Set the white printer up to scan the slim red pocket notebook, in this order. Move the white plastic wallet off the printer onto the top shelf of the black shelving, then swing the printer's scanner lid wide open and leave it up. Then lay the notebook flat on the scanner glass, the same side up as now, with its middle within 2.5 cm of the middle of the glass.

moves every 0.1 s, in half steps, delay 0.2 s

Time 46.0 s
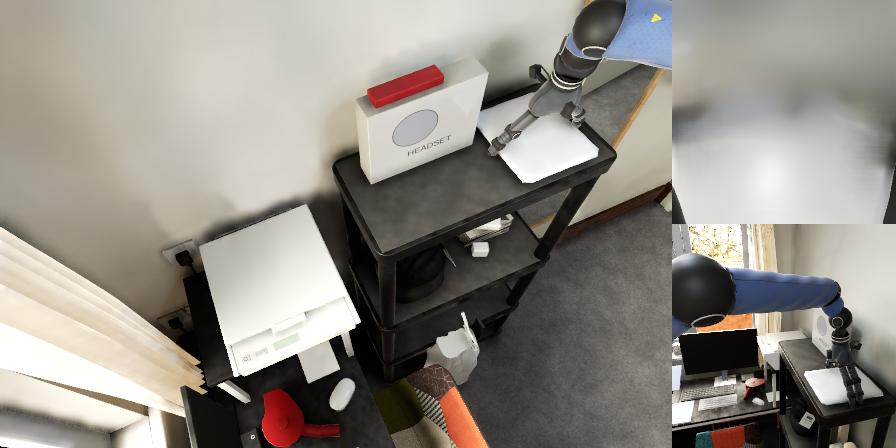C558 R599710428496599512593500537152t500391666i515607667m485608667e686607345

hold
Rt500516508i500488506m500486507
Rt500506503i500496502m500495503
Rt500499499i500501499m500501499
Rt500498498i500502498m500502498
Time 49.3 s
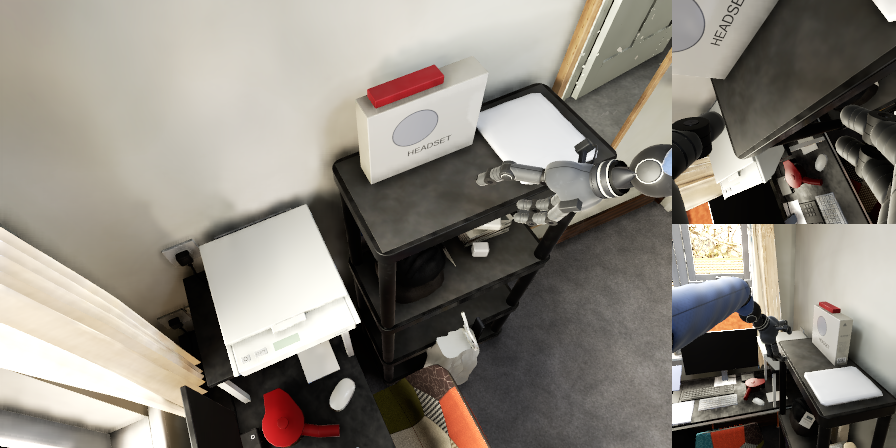C558 R566687370440570538568570480099t500436677i515558678m485558678e725613340

R450510462486518533500i500502500
R452510462486518533500e489544521
R454510464486518533500e485542520
R454510464486518533500e483548522
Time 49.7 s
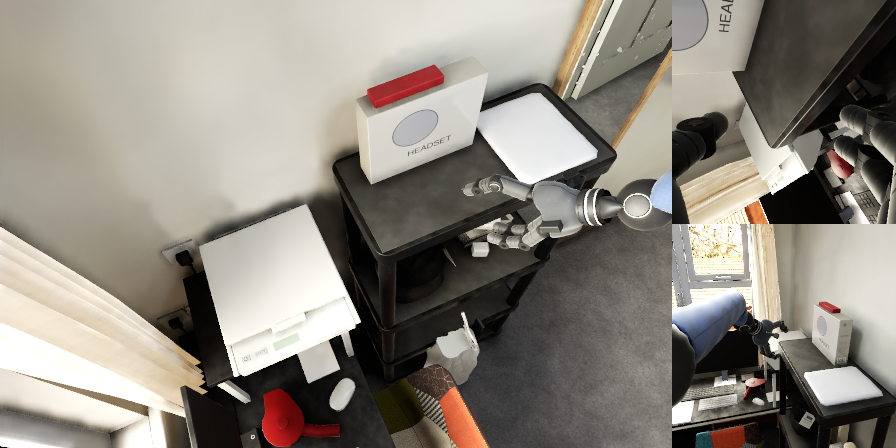C558 R556689363430559540547580464098t500439677i515559678m485559678e722621345

R454510462486518533500e477550523
R454510462486518533500e471548523
R454510462486518533500e463550524
R454512464486518531500e461550523
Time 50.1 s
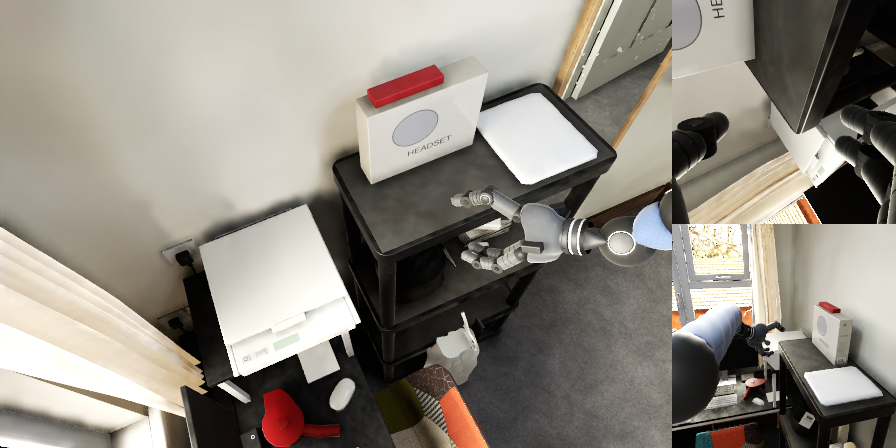C558 R546692356424547545522584450097t500439677i515559678m485559678e716628349

R452510462486518531500e453554525
R452510462486518533500e447558524
R452512462486518533500e445560522
R450512462486518533500
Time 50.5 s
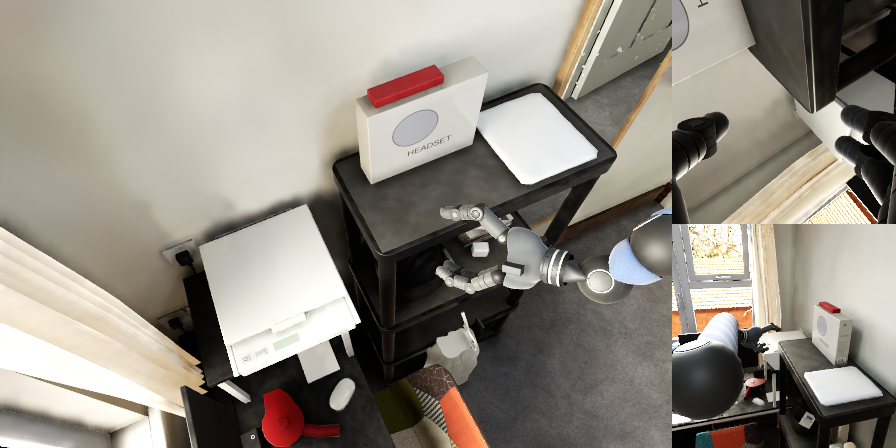C558 R536694349421535551496580440097t500439677i515559678m485559678e705636354

R450510462486518533500
R448510460486520533500e422566515
R448510460486520533500
R445510457486518531500
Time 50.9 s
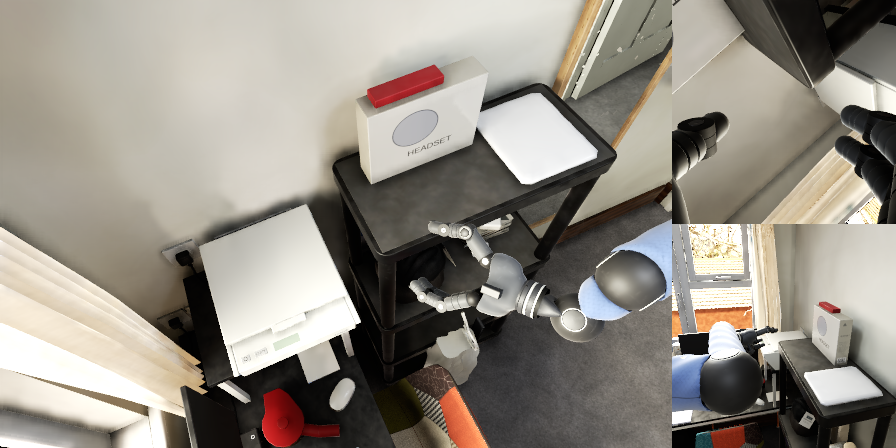C558 R527696343422522558470569434097t500439677i515559678m485559678e690648358

R445510457486518531500
R445508455486520533500
R441510453486520533500
R435512452486520531500
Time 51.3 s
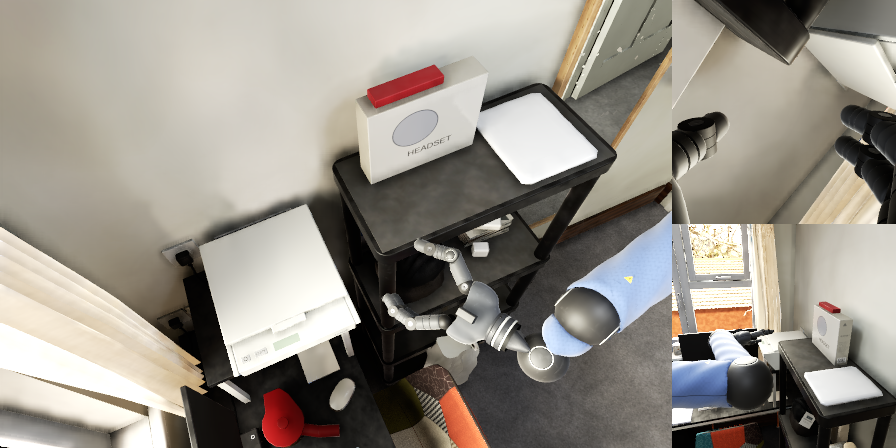C558 R516699335427512567448552433097t500439677i515559678m485559678e672662360

R429514455483520526500
R424522461479522524500
R421528468475522521500
R419528472476522517500
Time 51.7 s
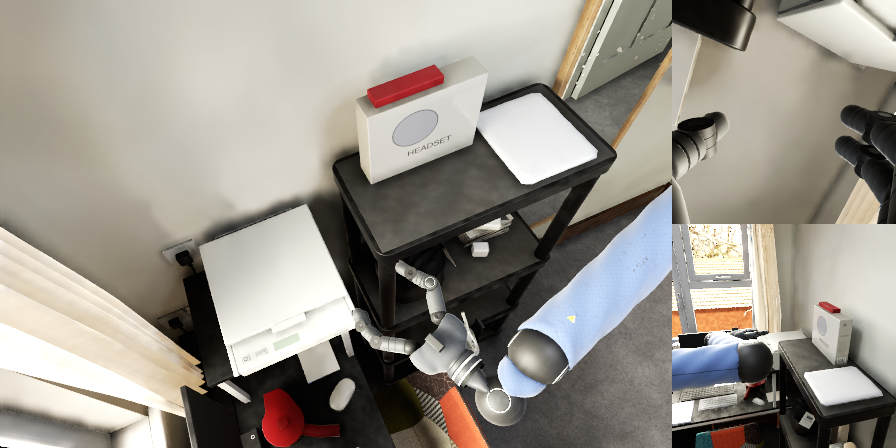C558 R501703326437507577427528438097t500439677i515559678m485559678e641670354

R417530474472522513500
R414532478471520511500
R415534486469518506500
R416536492467518504500
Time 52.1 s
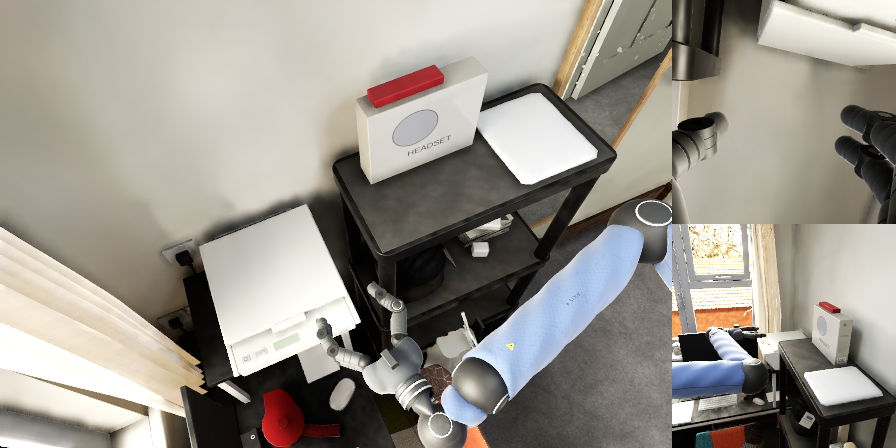C558 R486708322448516584417511446097t500439677i515559678m485559678e625689348

R420538496468518502500
R420538498468518502500
R424534499469516502500
R430532500469514502500
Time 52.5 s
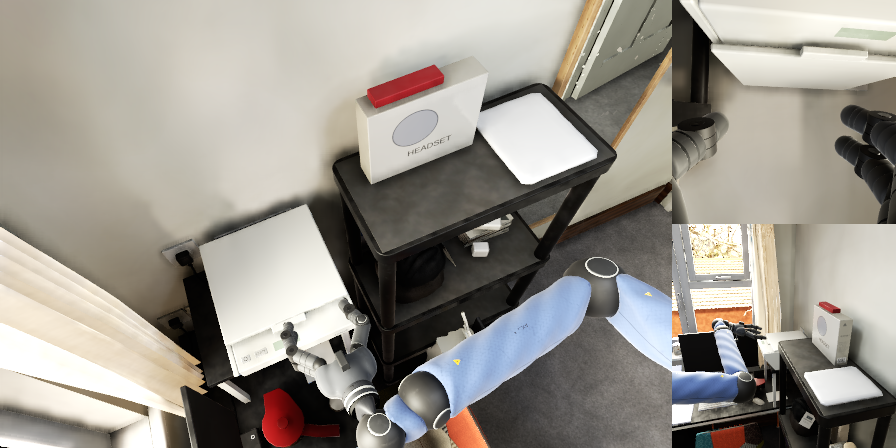C558 R469717321459536584410497457097t500439677i515559678m485559678e609715332

R448524500478510501500
R466518500486506500500
R484506502494502501500
hold
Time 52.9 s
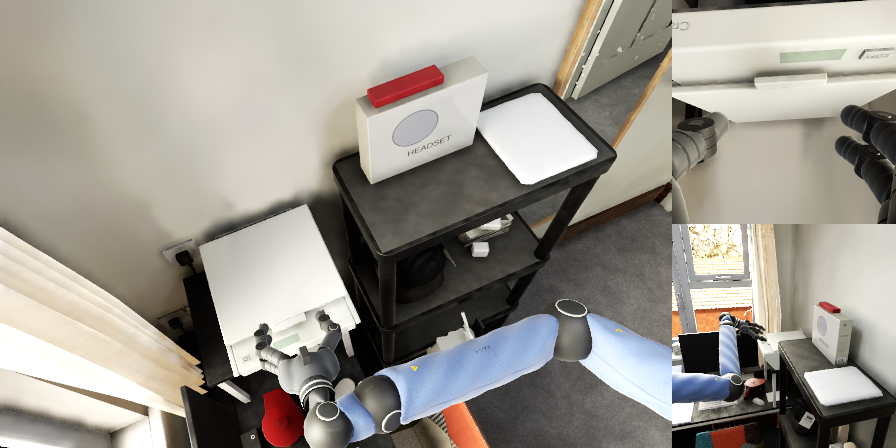C558 R455724321467552579406488468097t500439677i515559678m485559678e593728313

hold
R504498498
R502498498500500500500
hold
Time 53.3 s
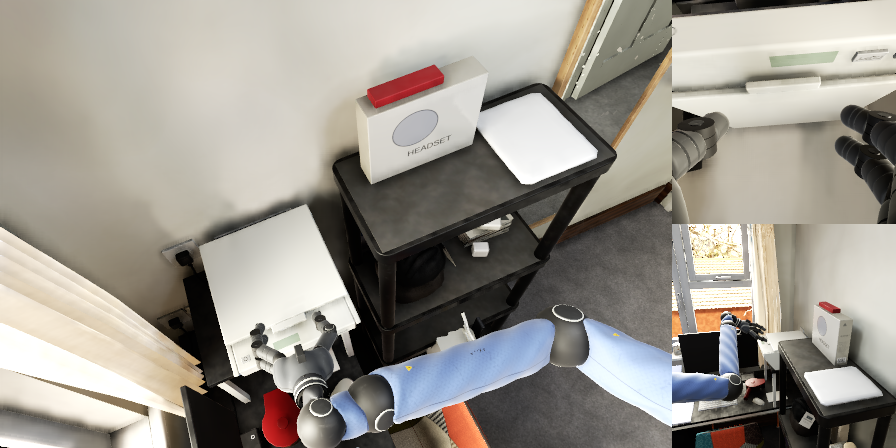C558 R455724321467553578406488469097t500439677i515559678m485559678e593728313

R500502502
R499514506498500500500
R496526514
R496534518496500498500
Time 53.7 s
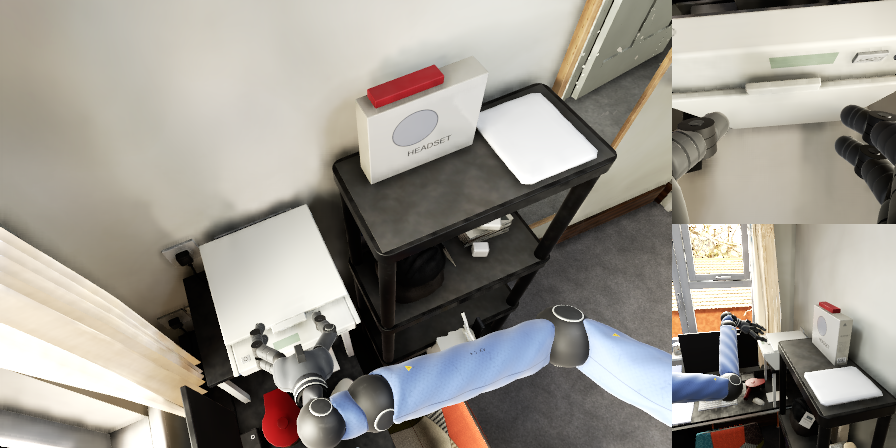C558 R454726322467554578406488469097t500439677i515559678m485559678e593729312

R496534518
R494528515498498500500
R494518513
R497512512
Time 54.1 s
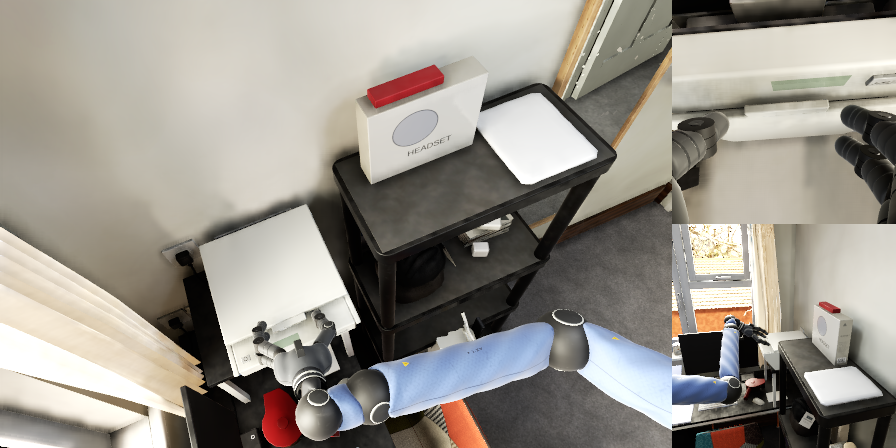C558 R453733326468555577406488469097t500439677i515559678m485559678e594732312

R499508508500500500500
hold
Rt500499500
hold
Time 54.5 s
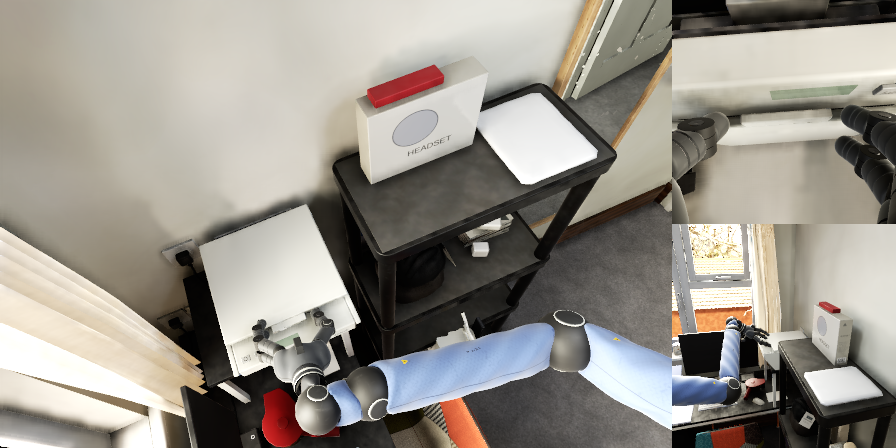C558 R452734327468556577406489468097t500440677i515560678m485559678e594732311

hold
Rt500508500i500491500m500491500
Rt500512500i500488500m500488500
Ri500488500m500488500
Rt500511500i500488500m500488500
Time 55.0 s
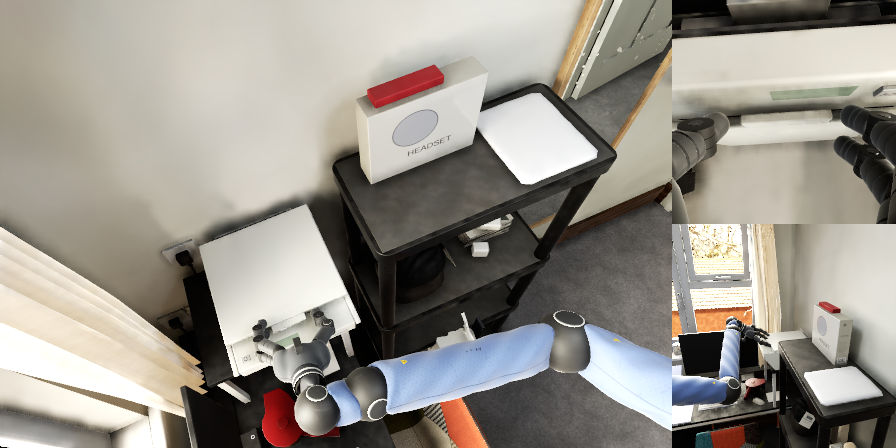C558 R452735327468556577406489468094t500440676i515557678m485555678e594732311

Rt500510500i500500501m500490500
Rt500512500m500495500
Rt500512500i500501500m500496500
Rt500512500
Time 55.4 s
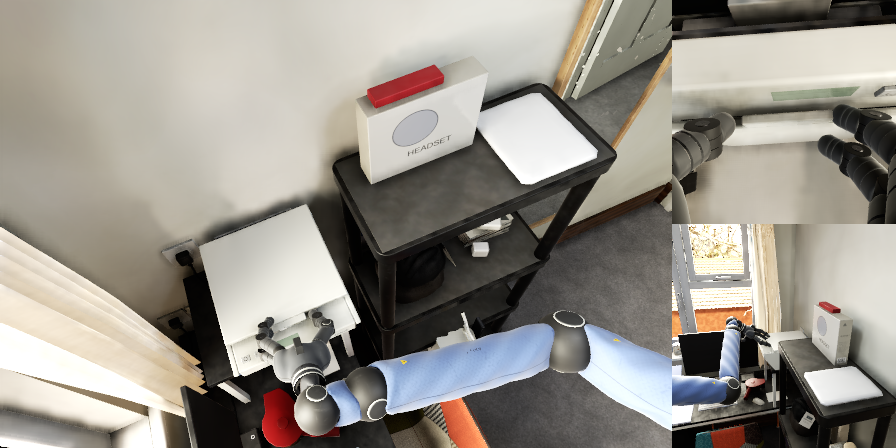C558 R453735327468556577406489469078t500446676i515551678m485541678e594732311

Rt500505500i500496500m500497500
Rt500516498i500486499m500489498
Rt500528494i500477497m500480495
Rt500531493i500474496m500479494
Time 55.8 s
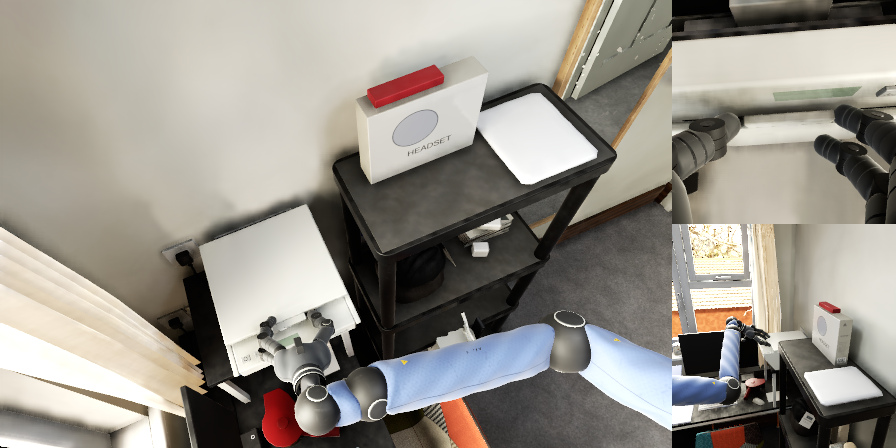C558 R453735327469556577405489469071t500450676i515552678m485537678e594732311

R500498504t500532492i500471495m500482495
R498490500i500469495m500489498
R498478498502498500500i500468495
R498470498504498502500t500528494i500470496m500499501
